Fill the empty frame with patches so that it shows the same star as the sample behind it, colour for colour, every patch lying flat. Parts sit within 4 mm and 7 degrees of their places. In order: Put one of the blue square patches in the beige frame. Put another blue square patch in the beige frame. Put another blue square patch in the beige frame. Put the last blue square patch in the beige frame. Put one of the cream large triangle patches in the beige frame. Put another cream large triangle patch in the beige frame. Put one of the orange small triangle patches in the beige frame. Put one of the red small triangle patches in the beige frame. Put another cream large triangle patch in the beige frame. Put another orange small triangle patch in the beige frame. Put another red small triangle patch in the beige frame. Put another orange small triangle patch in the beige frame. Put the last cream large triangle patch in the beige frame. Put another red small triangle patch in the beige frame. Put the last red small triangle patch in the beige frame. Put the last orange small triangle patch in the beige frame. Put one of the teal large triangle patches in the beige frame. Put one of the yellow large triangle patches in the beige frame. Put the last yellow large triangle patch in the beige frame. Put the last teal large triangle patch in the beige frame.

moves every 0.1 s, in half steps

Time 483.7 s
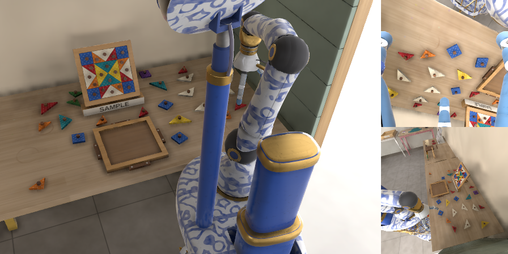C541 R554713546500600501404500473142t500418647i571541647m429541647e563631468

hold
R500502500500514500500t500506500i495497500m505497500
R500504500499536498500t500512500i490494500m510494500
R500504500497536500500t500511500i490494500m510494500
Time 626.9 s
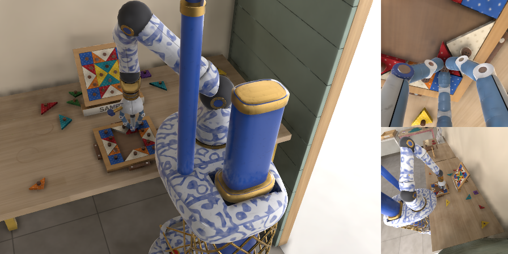C541 R452766550498600501480498598008t500490646i510505646m487507646e465632511

R502502509
R501500512
hold
R501500504
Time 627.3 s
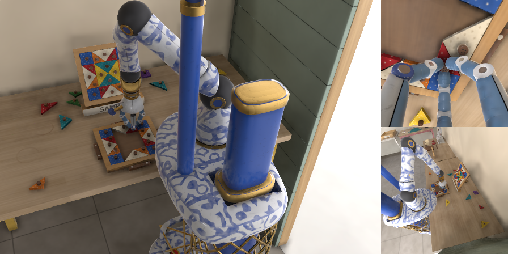C541 R452766552498600501480498598008t500490646i510505646m487507646e464633512

hold
hold
R500500500t500508496i488495493m512493493
R500502500t500504498i495498497m505497497
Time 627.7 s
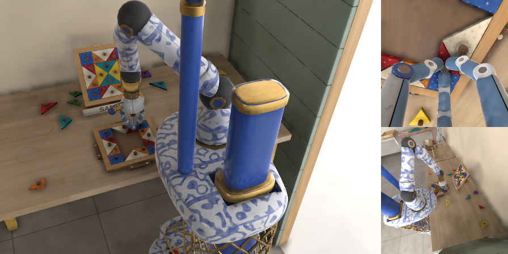C541 R452766552498600501480498598008t500489646i510505646m487507646e464633512

Rt500499500i501500500m500501500
Rm499501500
Rt500498500i501501500m499501500
R500498500t500498500i501501500m498501500
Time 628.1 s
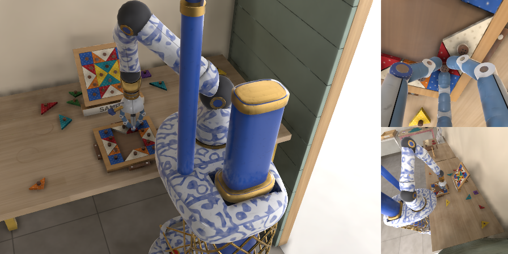C541 R452766552498600501480498598012t500487646i512506646m486508646e464633512

R500496500t500496500i503502500m497502500
R500490500t500490500i509506500m492505500
R501472502m494504500
R502456503m496502500
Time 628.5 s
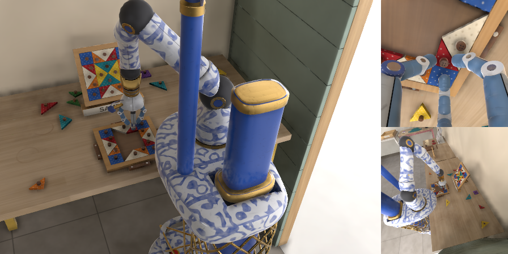C541 R452762552498600501480498598029t500478646i519511646m480512646e466631511

R513460520500502500500
R527474542499506498500e510492510
R544486572499508498500e502502539
R556496595500510500500t500499501m500500501e499508566
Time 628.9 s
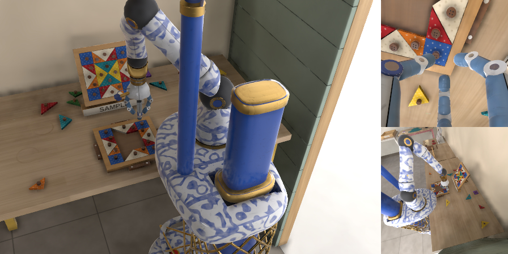C541 R460757564498600501484499599031t500477646i521512646m479512646e469629514

R561500609500510500500
R561500609499512498500
R559500608500512500500
R557502610502510499500
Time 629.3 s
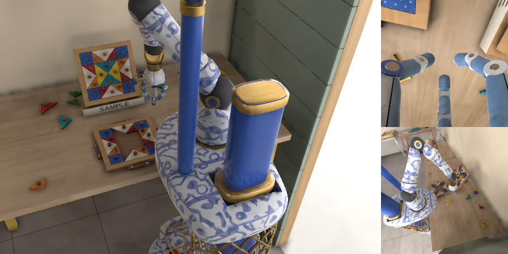C541 R473757587498600500493500600032t500476647i521512646m479512647e470633531

R555500614502510499500
R552500613500512500500e506542575
R552500613500512500500e509546576
R549500616502512499500e515548576
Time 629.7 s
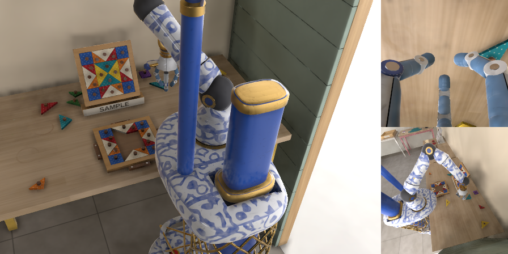C541 R485757612499600500501500600032t500476647i521512646m479512647e471642548

R546502615503510500500e523550578
R545502616501510502500e530554577
R543500618501512502500e535560576
R541502619503512500500
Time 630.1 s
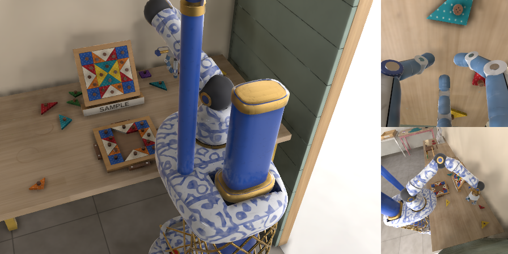C541 R495757637500600499509501600032t500476647i521512646m479512647e477654565

R539506618503512500500
R536510615503510500500
R528518591503508500500
R517522560503506500500
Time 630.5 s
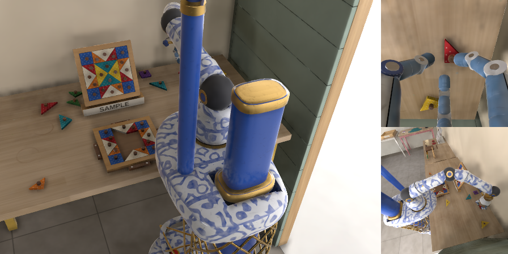C541 R502760658501600499516501599032t500476647i521512646m479512647e490671581

R504514529
hold
hold
R498498501501500502500
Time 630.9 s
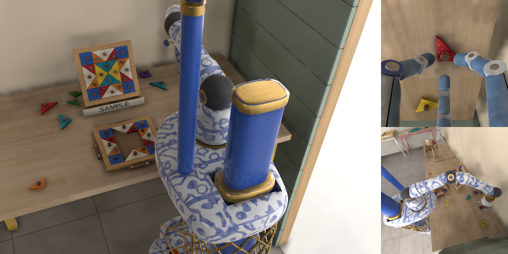C541 R503761660500600500517500599032t500476647i521512646m479512647e493675583

hold
R500500500
R499502498t500504500i498499500m503498500
R500518500t500506500i496498500m505497500
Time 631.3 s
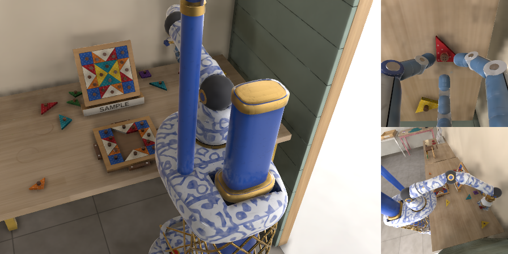C541 R503762660500600500517500599029t500478647i520511646m480511647e493675583

R500534500t500506500m505497500
R500532500t500506500i496498500m505497500
R500520500t500506500i496498500m505497500
Rt500506500i496498500m505497500
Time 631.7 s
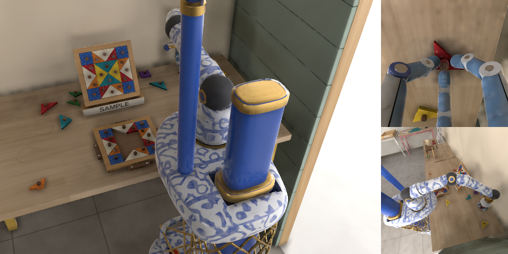C541 R502767660500600500517500599018t500484647i516509647m485508647e494678584

R500502500t500506500i496497500m505497500
R500500500t500506500i496497500m506497500
Ri496497500m503498500
Rt500504497i495497497m506497496
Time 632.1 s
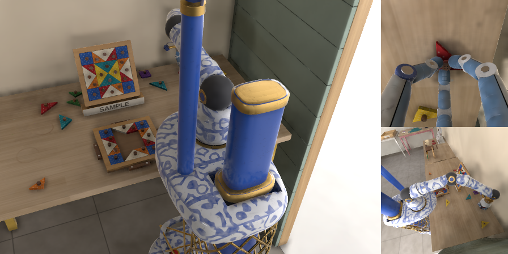C541 R503767660500600500517500599010t500489648i513508648m489506648e494678584

R500500500t500508495i490494494m511494493
R500492500t500512493i486492491m515491490
R500482500t500511494m514492491
R500470500
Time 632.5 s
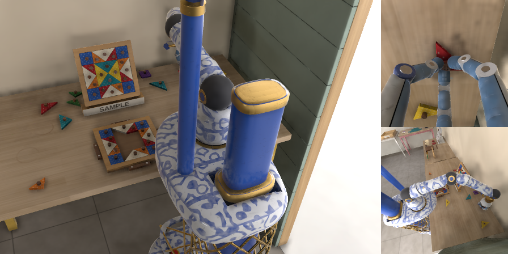C541 R502766660500600500517500599008t500490647i512507646m490506647e494677584

R502464496500496500500
R506458481500476500500e482462483
R507460460500454500500e474442472
R508474434501426502500e473422460
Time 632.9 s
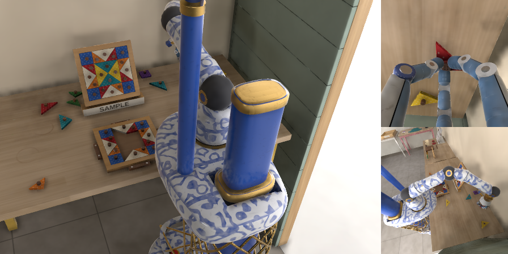C541 R504757655500600501493499600008t500490646i512507646m490506647e491668580

R510490413501404502500
R504496402500396500500
R497498400500398497500
R490498400500402497500
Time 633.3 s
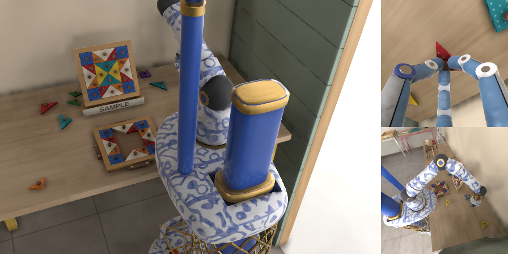C541 R505756637500600502433499575008t500490646i512507646m490506647e488649570

R483498400500406500500
R477498402500410500500e507440452
R471498404499412498500
R463498408499416498500
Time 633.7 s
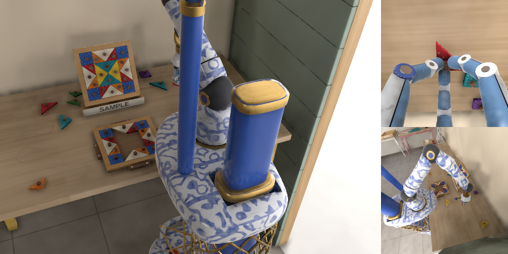C541 R499756613500600502400500509008t500490646i512507646m490506646e490635559

R460498410499422498500
R456498411499426498500
R453500413499430498500
R451500414499436498500
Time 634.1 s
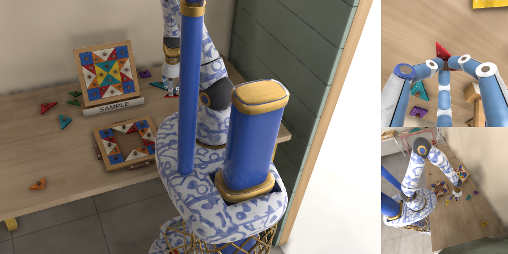C541 R490756597500600502408501461008t500490646i512507646m490506646e492627550

R448498417499440498500
R446498418500442500500e488482457
R446500418498446501500
R446500418497452500500
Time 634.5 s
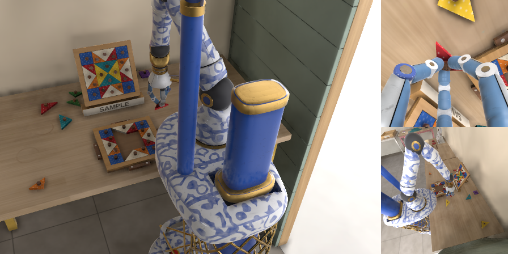C541 R477756577500600502436502423008t500490646i512507646m490506646e490622541

R446498421499454498500
R447500420500458500500i486493492
R446500418500462500500
R451498417499466498500
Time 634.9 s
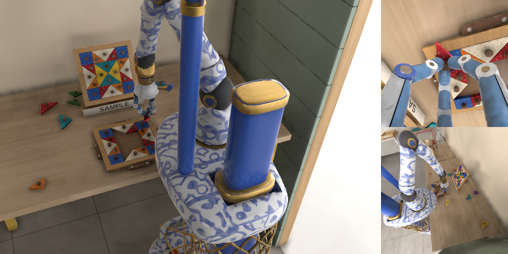C541 R466756562500600503460502409008t500490646i512507646m490506647e486621531

R451498417500470500500
R454500415500474500500e479498446
R457500412500478500500
R463500410500482500500
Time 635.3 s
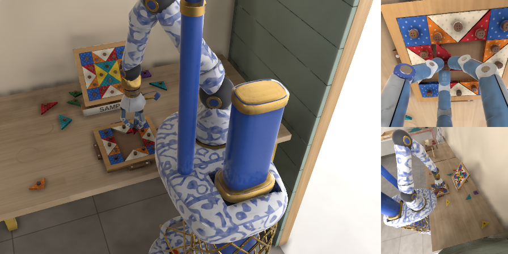C541 R455756543500600503479503402008t500490646i512507646m490506647e481620519

R467500410500486500500
R475508409499490498500
R480516413499494498500
R488518434500496500500
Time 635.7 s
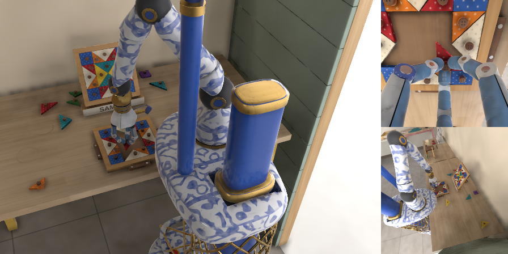C541 R448759522501600504487504401008t500490646i512507646m490506647e478621508

R494514459
R498508481
hold
hold
hold
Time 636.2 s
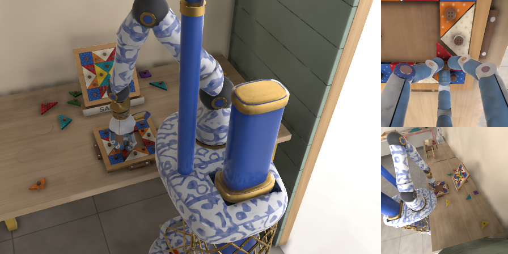C541 R448760518501600504488504401008t500490646i512507646m490506647e476622505

R500502500
R500506500
R498510501499500498500
R498512501
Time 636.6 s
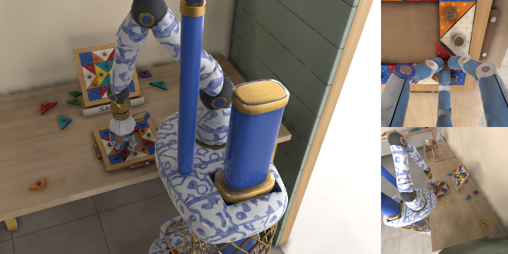C541 R448762518501600503488503401008t500490646i512507646m490506647e475623505

R498512501497502500500
R500510500
R500510500
R500510500
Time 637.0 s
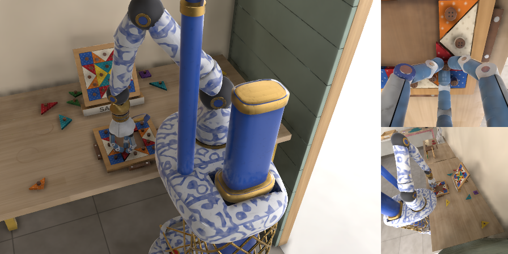C541 R448764518501600502487502401008t500490646i512507646m490506647e473625507

R500510500
R499510498
R498506494
R500502490
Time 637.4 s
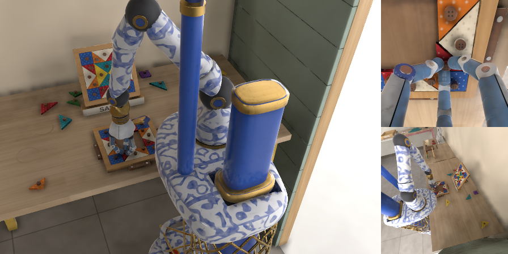C541 R448766518501600502487502401008t500490646i512507646m490506647e471627507

R500500490
hold
Rt500510495i485493491m514494492
hold
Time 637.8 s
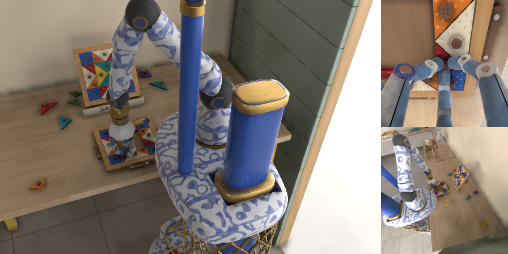C541 R447766517501600502487502401008t500490646i512507646m490505646e471627506

hold
Rt500506497i491496495m508496496
R500502500t500501499i498499499m501499499
Rt500499500i501500500m499500500
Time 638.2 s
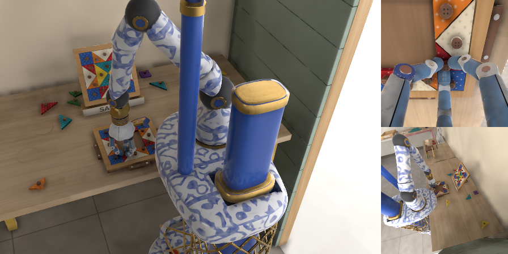C541 R447766517501600502487502401009t500489647i513507646m489506647e471627506

Rt500499500i501501500m499501500
R500498500t500498500i501501500m498501500
Rt500498500i502501500m498502500
R500496500502500499500t500491500i506504500m494504500
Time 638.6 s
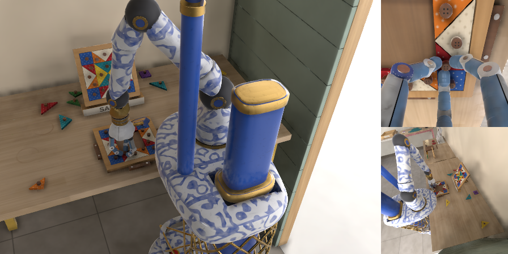C541 R447766517501600502487502401013t500487647i515508647m487507647e471627506

R500490500t500489500i508505500m492505500
R500472500i506503500e522482486
R499458498500502500500i502501500e534474482
R486460491500516500500e528480477
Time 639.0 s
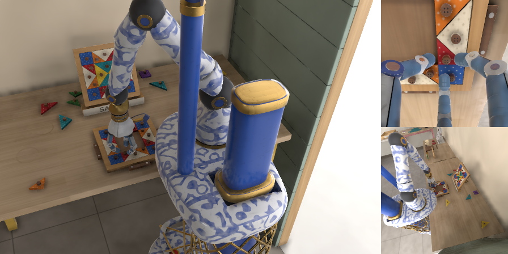C541 R447762517501600503487503401031t500477647i521512646m481511647e475623503

R470472483500536500500e512494469
R446488471500562500500
R428498461501582502500
R419500455503590500500
